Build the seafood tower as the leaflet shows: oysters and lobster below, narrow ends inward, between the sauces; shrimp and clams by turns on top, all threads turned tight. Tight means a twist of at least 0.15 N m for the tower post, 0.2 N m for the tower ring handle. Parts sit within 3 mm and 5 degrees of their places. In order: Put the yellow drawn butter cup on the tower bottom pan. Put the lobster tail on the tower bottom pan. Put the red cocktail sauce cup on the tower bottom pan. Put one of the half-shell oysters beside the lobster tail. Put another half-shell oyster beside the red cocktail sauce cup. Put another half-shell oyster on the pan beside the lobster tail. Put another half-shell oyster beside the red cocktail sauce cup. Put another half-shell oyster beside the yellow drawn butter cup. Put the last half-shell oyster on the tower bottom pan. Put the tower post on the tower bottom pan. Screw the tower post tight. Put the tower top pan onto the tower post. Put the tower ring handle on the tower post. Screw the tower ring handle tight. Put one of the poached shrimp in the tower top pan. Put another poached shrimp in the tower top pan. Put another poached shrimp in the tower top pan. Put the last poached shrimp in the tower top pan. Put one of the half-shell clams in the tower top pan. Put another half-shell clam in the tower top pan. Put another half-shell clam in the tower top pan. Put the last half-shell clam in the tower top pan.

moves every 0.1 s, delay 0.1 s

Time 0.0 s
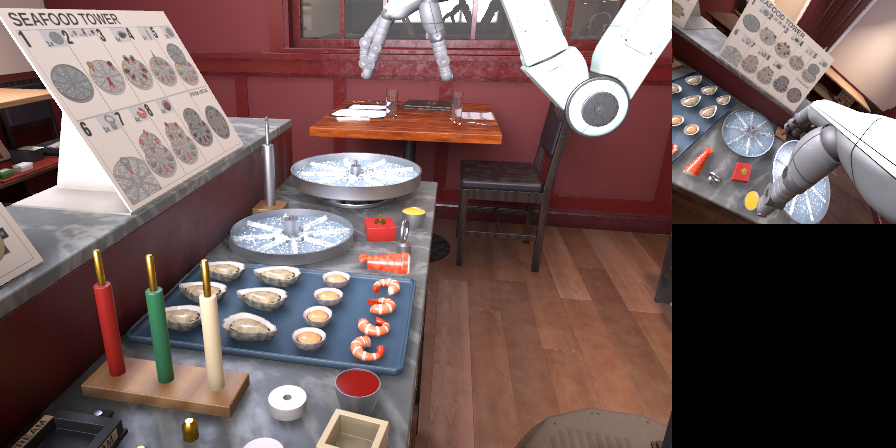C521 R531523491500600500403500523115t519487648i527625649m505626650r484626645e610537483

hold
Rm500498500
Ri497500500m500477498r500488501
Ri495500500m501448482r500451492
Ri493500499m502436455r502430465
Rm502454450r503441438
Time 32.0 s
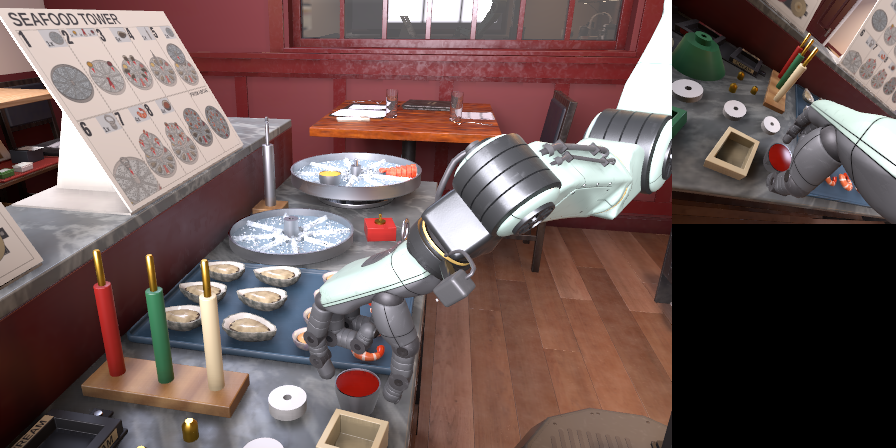C521 R506592369499600501411498546037t519517648i520595650m508552589r487549580e596542420

R500505500
hold
hold
Rt500503500i500499500
Rt500506500i500495500
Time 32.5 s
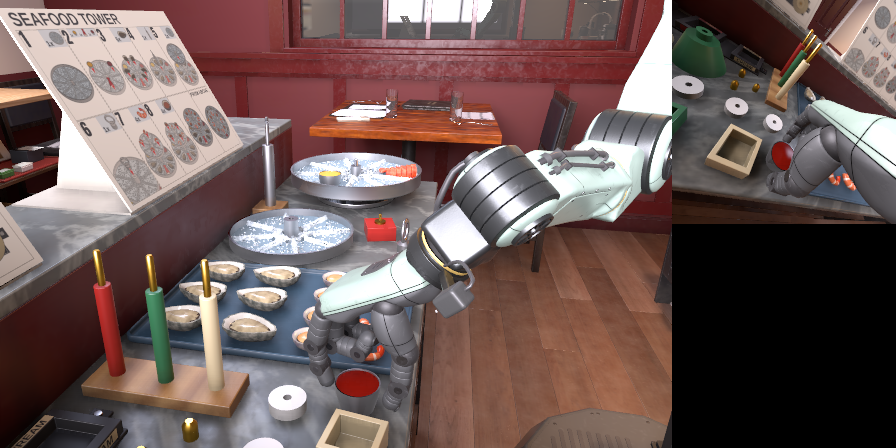C521 R506594369498600500411498546037t519517648i520595650m508552589r487549580e596542420

hold
Rt500504500i500495500
Rt500503500i500496500
Rt500503500i500496500
Rt500503500i500501500
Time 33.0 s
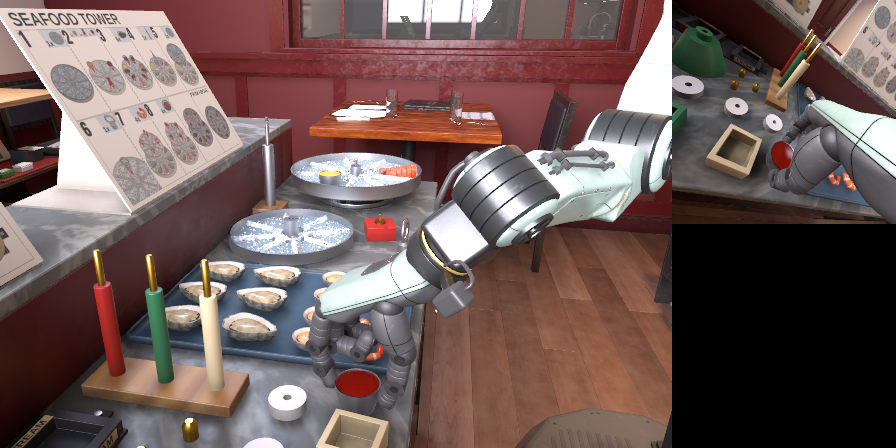C521 R506594369499600500411498546028t519524648i520589650m508552589r487549580e596542420

Rt500501500i500498500
Rt501505499i501494499m500500497r500500497
Rt501507499i501490499m500500496r500500496
Ri501492499
Rt500508499i500491499m500500496r500500497
Rt500509499m500500496r500500497
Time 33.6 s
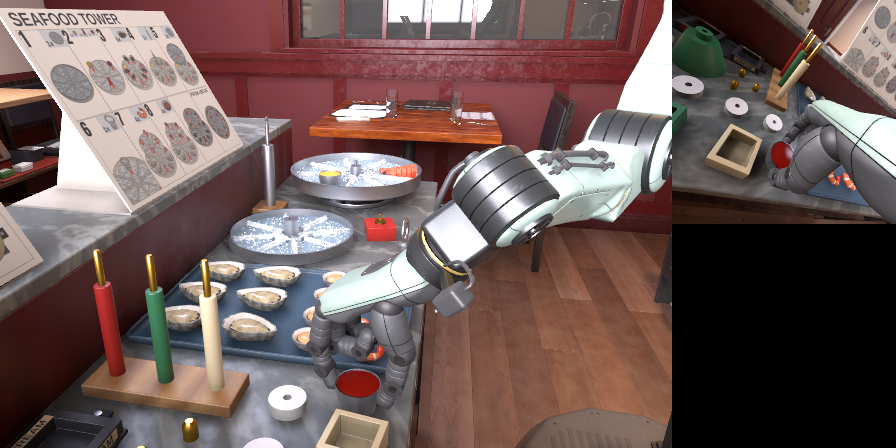C521 R506594369499600500411498546026t520525648i520588650m508552586r487549576e596542420

Rm500500496r500500497
Ri501492499m500500496r500501497
R500499500m500500496r500501497
R500494501
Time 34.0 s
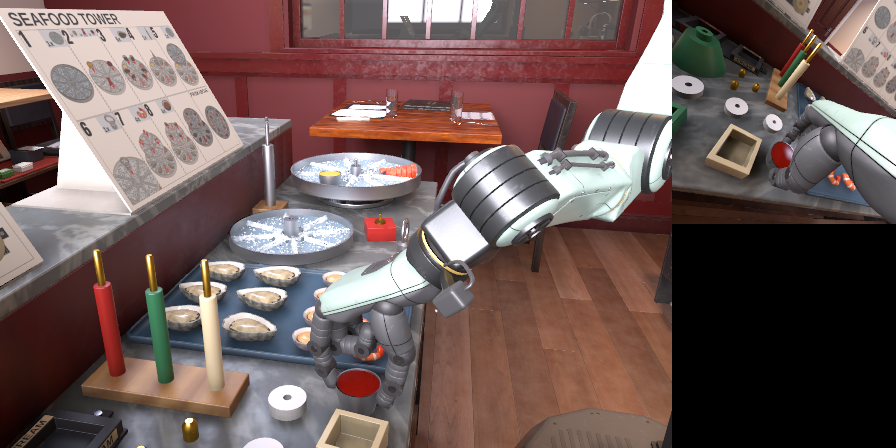C521 R506594369499600500411498546026t519525649i519588650m508553581r487549572e596542420

R500488503500499500500m500501497r500501497
R499484512
R499483523500498500500
R499485536500497500500m500501499r500501498
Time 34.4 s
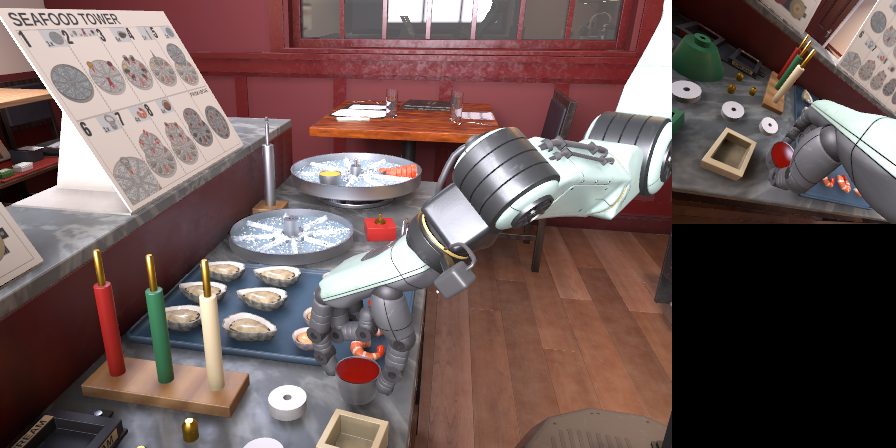C521 R506590371498600500411498545026t519525649i519588650m508553577r487550569e596544422

R498486546501497500500
R497487554501497500500
R497487559500497500500
R498489562500497499500
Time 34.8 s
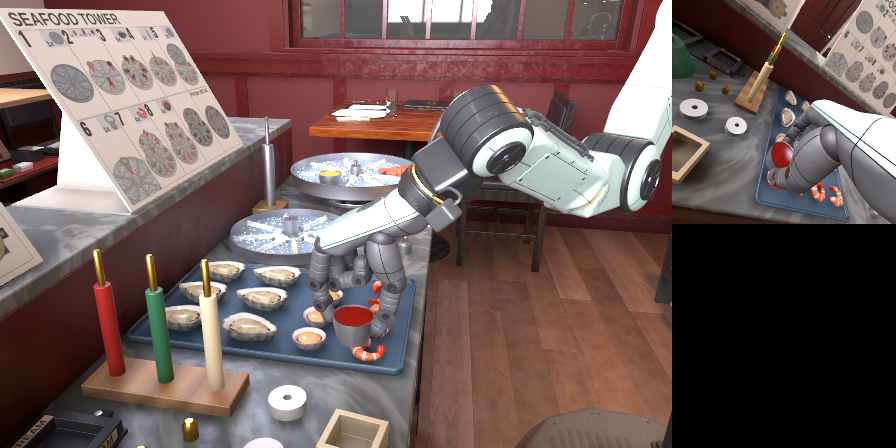C521 R505583390498600501409498541027t519525649i519588650m508554576r487551567e599554434

R497489563501496499500
R497490562501496500500
R497491562500497500500
R497492562500497500500
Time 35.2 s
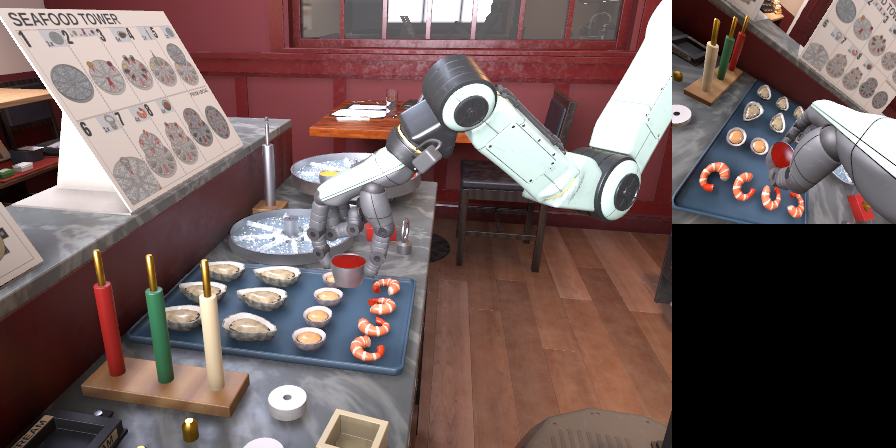C521 R504578417498600500407498536027t519525649i519588650m508554576r487551567e601562449

R497492562501496500500
R497492562501496500500
R497492563501497500500
R497493563500497500500
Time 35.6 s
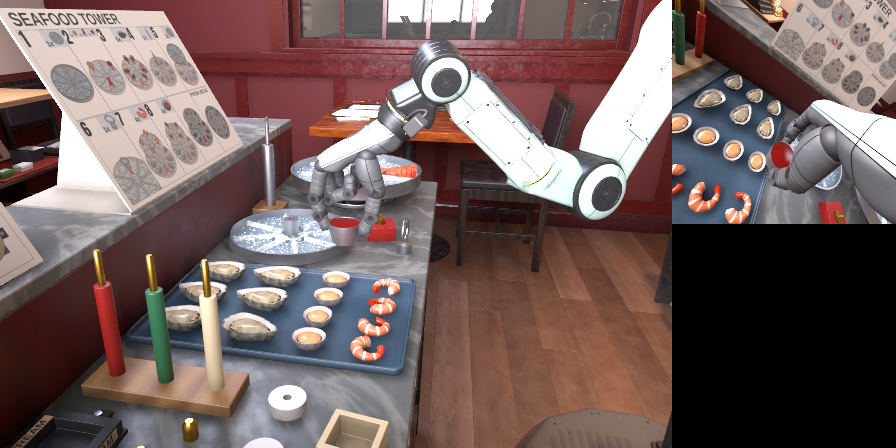C521 R503575445498600500405498530027t519525649i519588650m508554576r487551567e602566462

R497494562500496499500
R497494562501496499500
R497494563501497500500
R497495563501497501500
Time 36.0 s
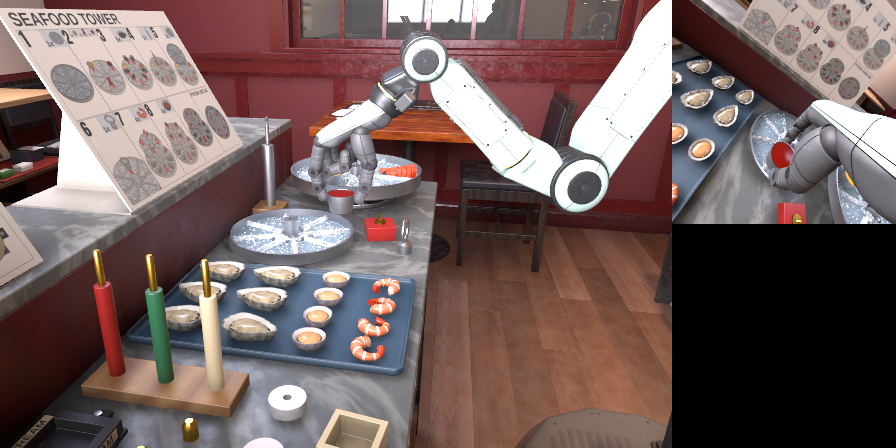C521 R502572473499600500403499524027t519525649i519588650m508554576r487551567e601567475

R497495562501497500500
R498495562500497500500
R497495563500496500500
R497497563500496500500
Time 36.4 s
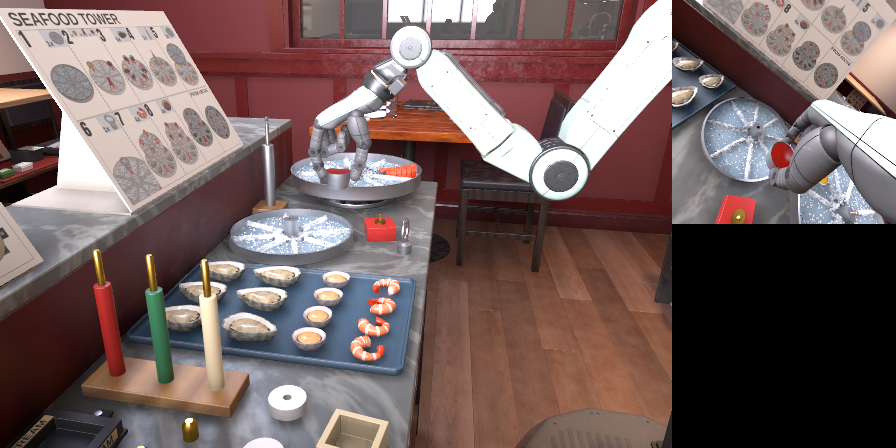C521 R501570500498600500402498519027t519525649i519588650m508554576r487551567e599566487

R497497563500497500500
R498497563501497500500
R497497562501497501500
R497499562501497501500
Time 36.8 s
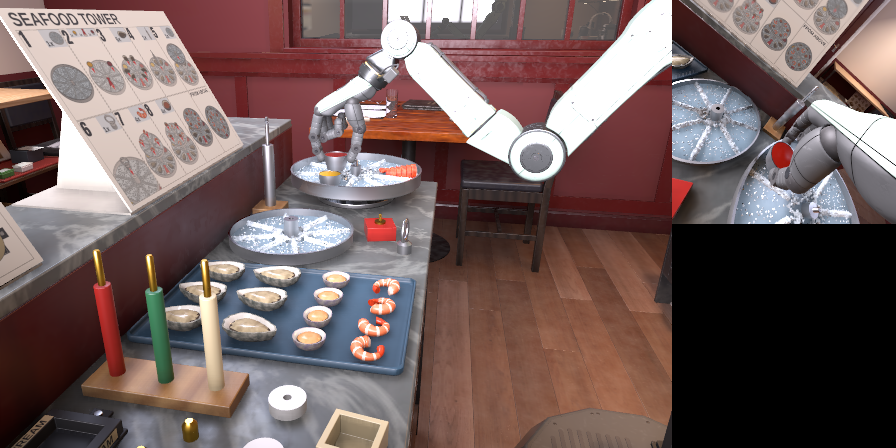C521 R500569529499600500401499513027t519525649i519588650m508554576r487551567e596561501

R498500563500496500500
R498502562500496500500
R497503562501497501500
R497507557501497501500
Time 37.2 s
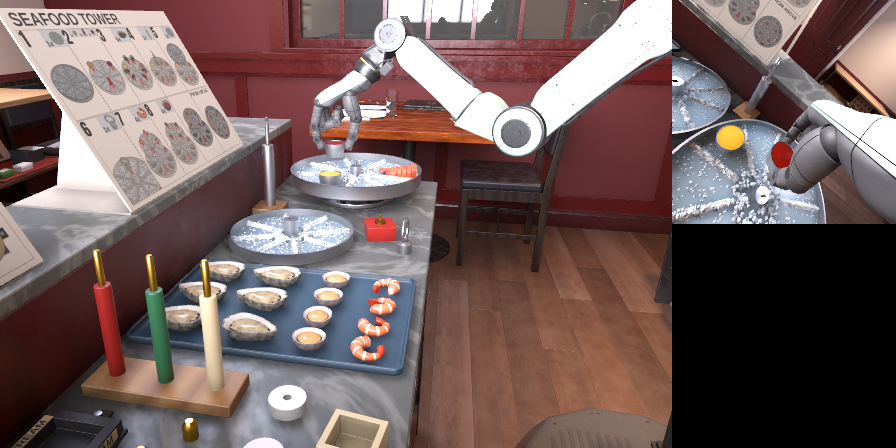C521 R499569556499600500400499507027t519525649i519588650m508554576r487551567e593552517

R498510549501497501500
R499511534
R499511518501499500500
R499508506
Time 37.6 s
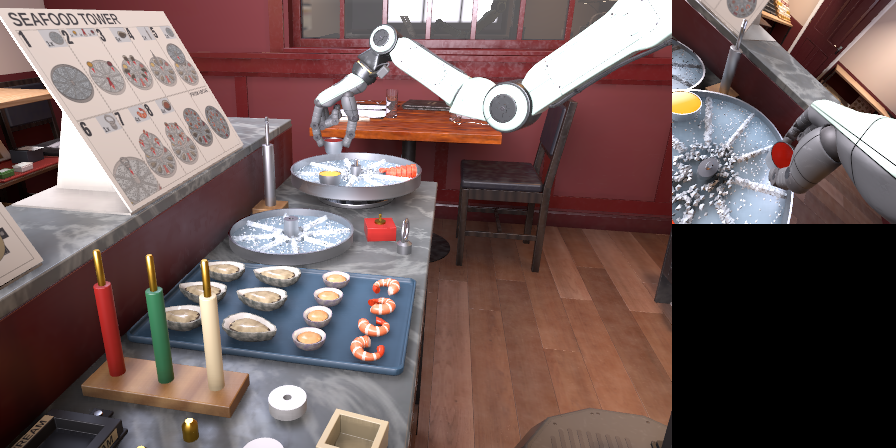C521 R498573578498600500400498503027t519525649i519588650m508554576r487551567e591543529

hold
hold
hold
hold
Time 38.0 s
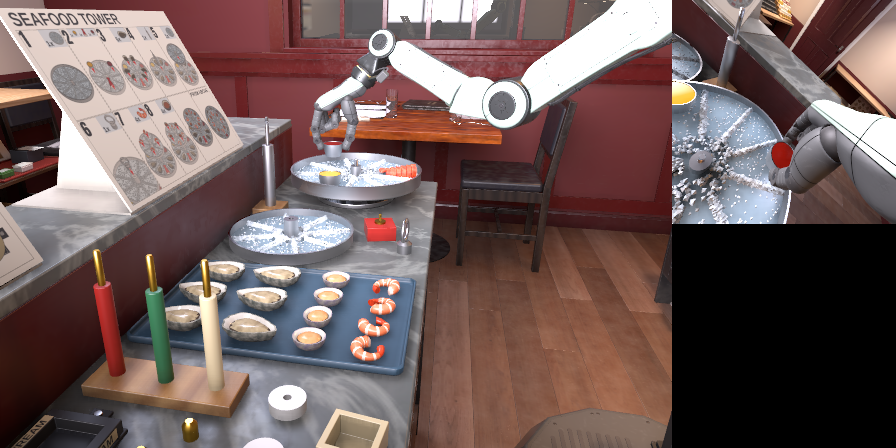C521 R498575580499600500400499503027t519525649i519588650m508554576r487551567e591543530

R500502500
R500504500
R500507499499500501500t499508499
R500509499
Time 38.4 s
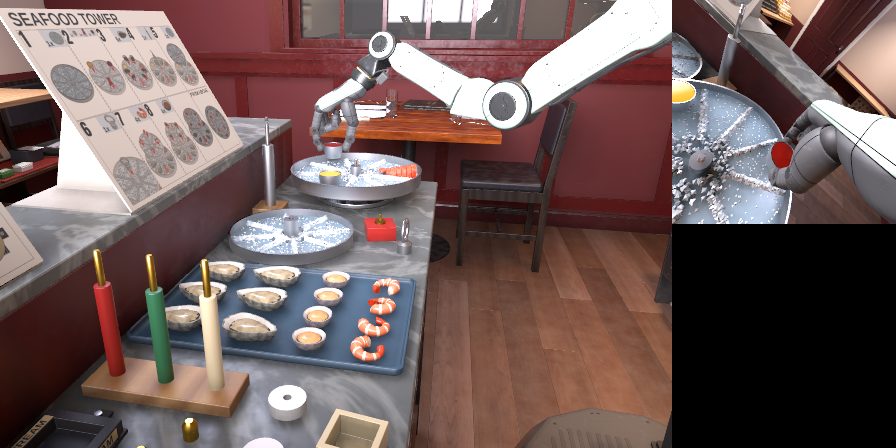C521 R498576580498600500400498503027t519525649i519588650m508554576r487551567e591543529

R500510500
R500508500
R500505500
R500502500t501506499i501493499
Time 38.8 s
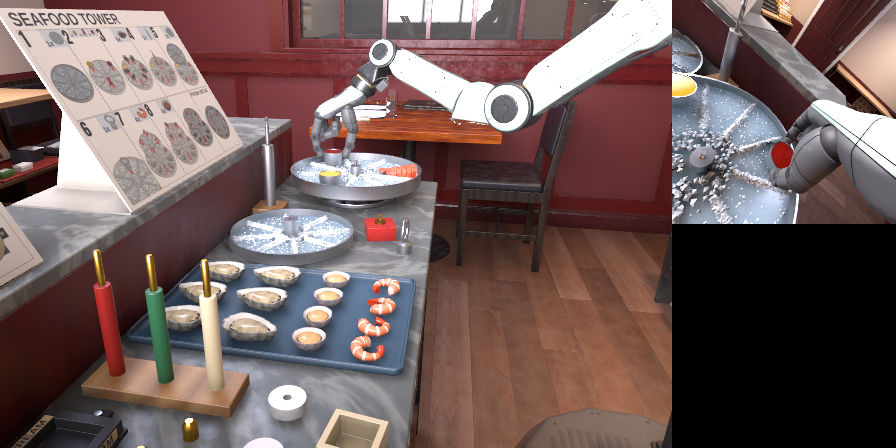C521 R498580579498600500400498503027t518525649i519588650m508554576r487551567e592544529

Rt500502500i500498500
R500500500t500499500i500501500
hold
Rt500499500i500501500
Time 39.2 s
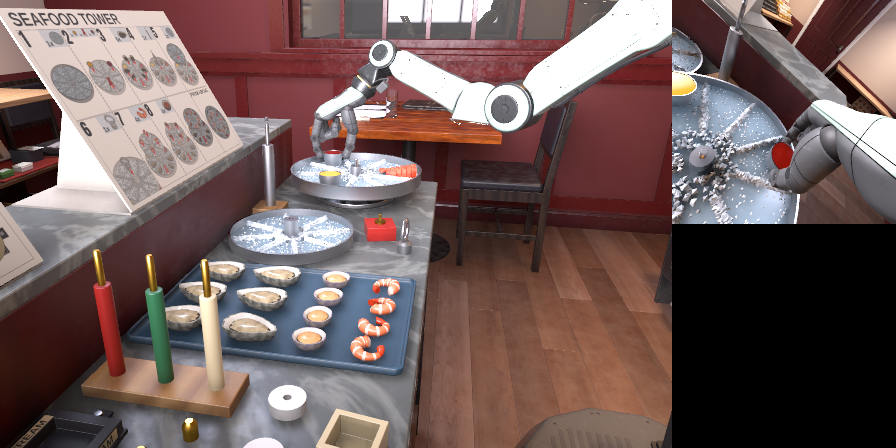C521 R498581579498600500400498503029t518524649i519589650m508554576r487551567e592544529

Rt500499500i500501500
Rt500497500i500503500
hold
Ri500501500m500499504r500499504
Rt501499500m500498508r500498506
Rm500498509r500499506
Rm500499508r500499507
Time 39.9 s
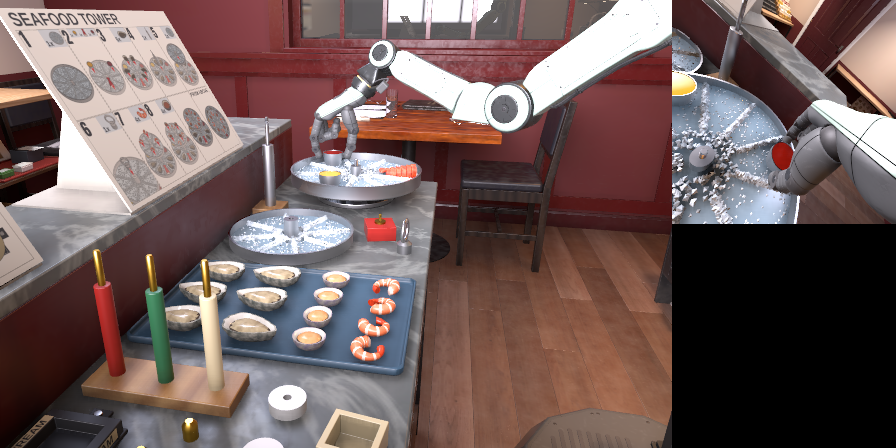C521 R498581579498600500400498503033t518521649i519592650m508553580r487550570e592544529

Rm500500506r500499506
Rt501500500r500499505
hold
R500499500
